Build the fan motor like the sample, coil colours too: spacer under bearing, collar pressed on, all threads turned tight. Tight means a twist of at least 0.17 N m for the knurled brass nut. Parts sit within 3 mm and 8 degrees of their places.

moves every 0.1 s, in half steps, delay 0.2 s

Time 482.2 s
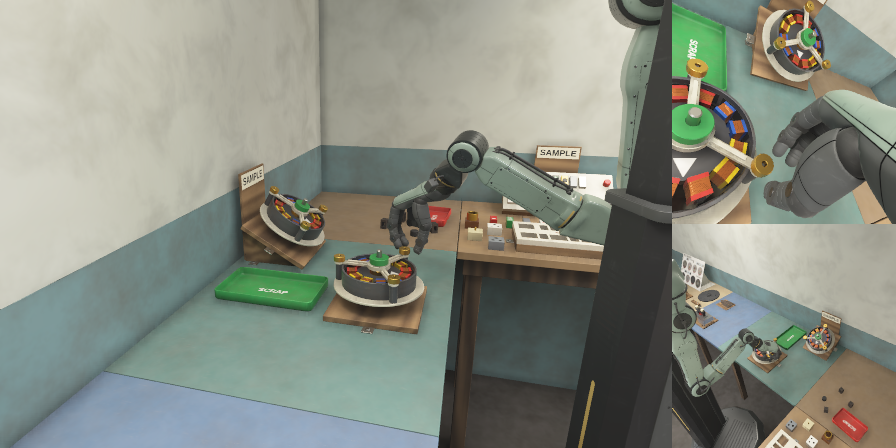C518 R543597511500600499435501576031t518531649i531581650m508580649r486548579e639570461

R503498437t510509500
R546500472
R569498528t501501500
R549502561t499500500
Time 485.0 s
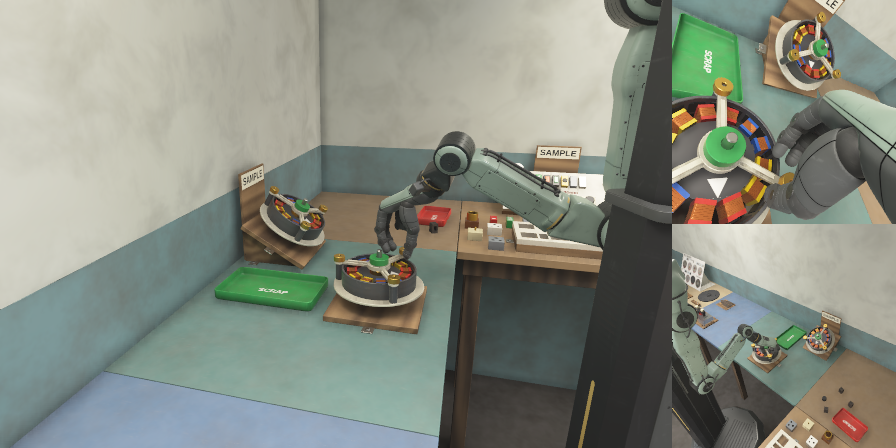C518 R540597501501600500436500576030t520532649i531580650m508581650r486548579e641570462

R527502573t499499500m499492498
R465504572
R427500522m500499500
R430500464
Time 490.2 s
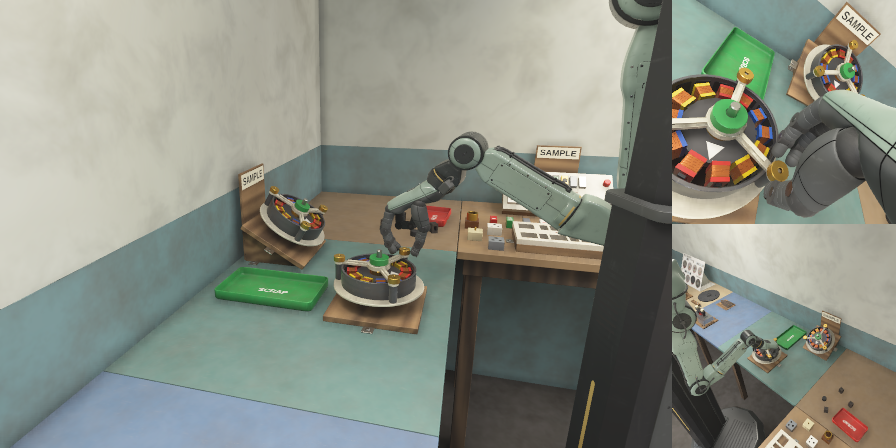C518 R542597506500600500414500551030t520532649i531581650m508581650r486548579e642570459

Rt500502500i500499500
Rt500506500i500495500m500496500
Rt500506500
Rt500506500i500495500m500495500
Rt500500499i500495500m500495500
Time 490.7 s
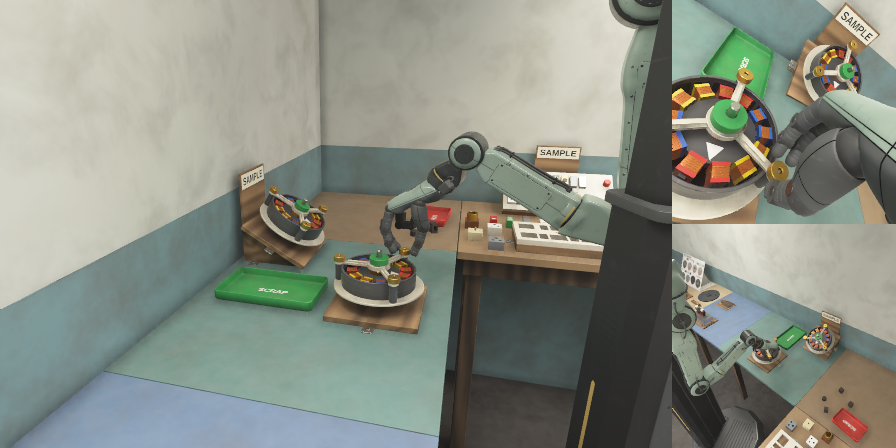C518 R542597506500600500414500551024t520535649i531578650m508579650r486548579e642570459

Ri500495500m500496500
Ri500499500m500495500
Rm500495500
Rm500495500
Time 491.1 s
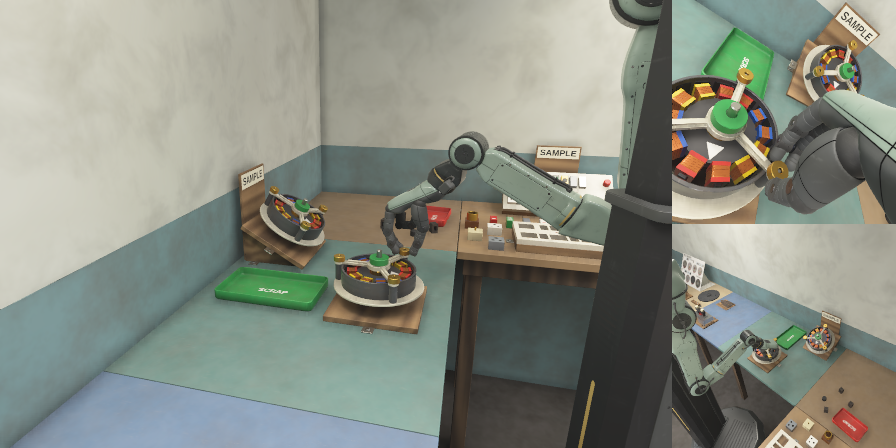C518 R542597506500600500414500551019t520535649i531573650m508573650r486548579e642570459

Rt501509498i499495498m500497498r500500499
Rt502520495i498489497m500493496r500500497
Rt503530490i497485495m499488493r500500496
R501500498500502500500t503528490
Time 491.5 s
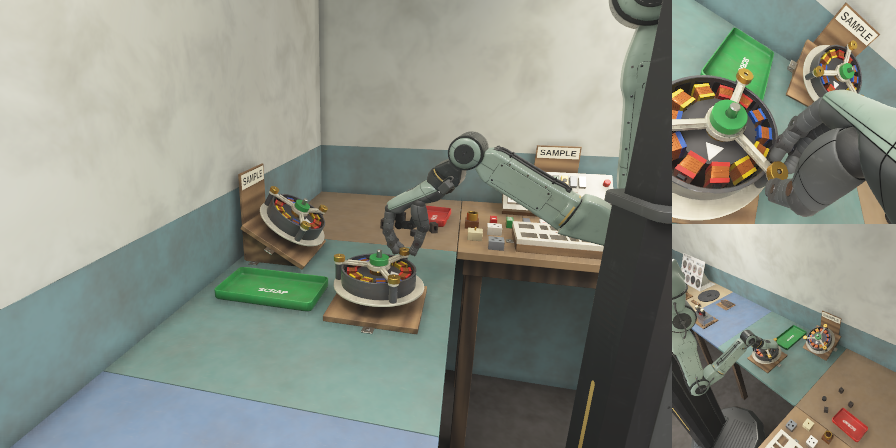C518 R542597506500600500414500551016t519536648i531572650m508570650r486548578e642570459

R500500500500520500500t503520494i498489497m500490496r500500497
R500500500500544500500t504522493i498487496m500489495r500500497
R500500500500558500500r500500497
R500500500500562500500t505521493i498489496r500501497
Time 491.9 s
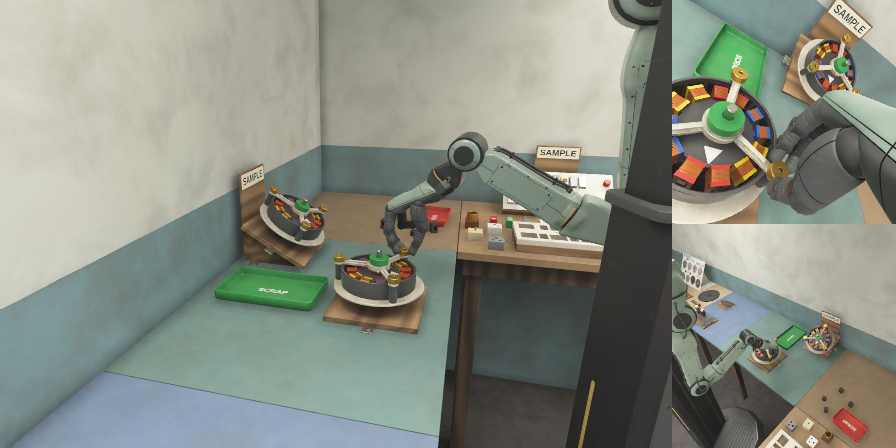C518 R542597506500600500424500564015t517537648i531571650m508571650r486548574e643570459

R500500500500566500500t507521494r500501497
R499500502501562498500t508521493r500501497
R500498500501538498500t510524492i497488496m499488495r500501497
R500498500498514499500t509521493i498491496m500489495r500501498
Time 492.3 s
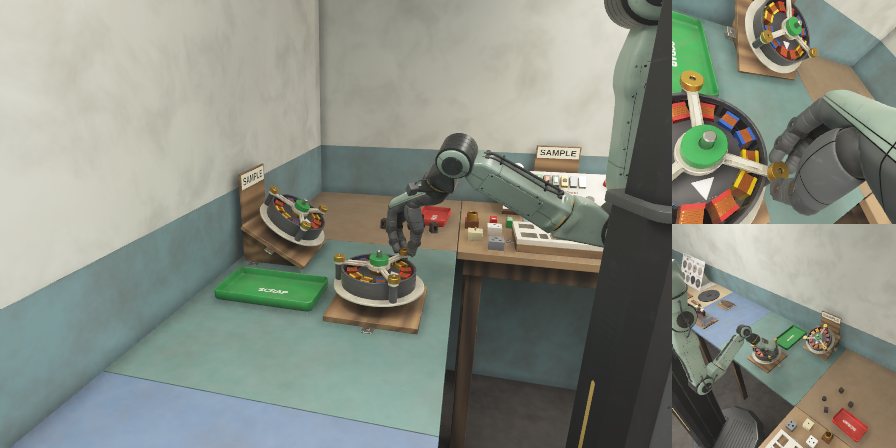C518 R542597506500600500462500592013t515538648i531569650m508570649r486549570e637571463

Rt510524492i497489496m500487494r500502498
Rt510527490i497488495m500486493
Rt510528489m499485492
Ri497487495
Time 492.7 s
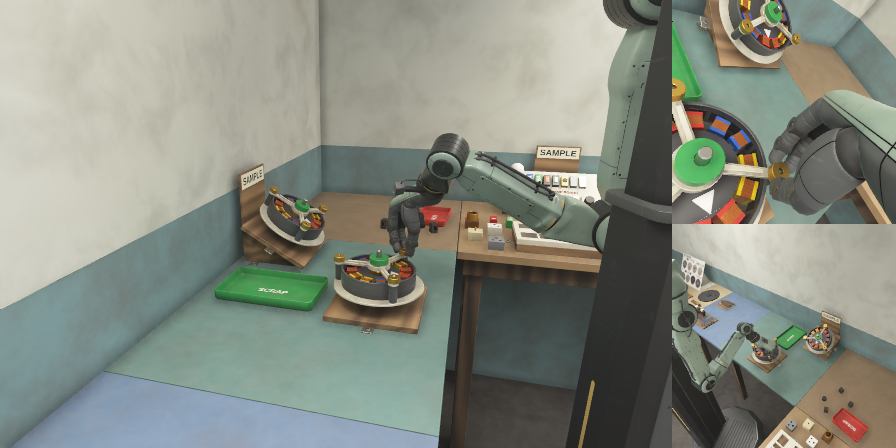C518 R542597506500600500467500594013t516538648i531569649m508571650r486551567e635571463

Rt511528490
hold
R500498503
hold
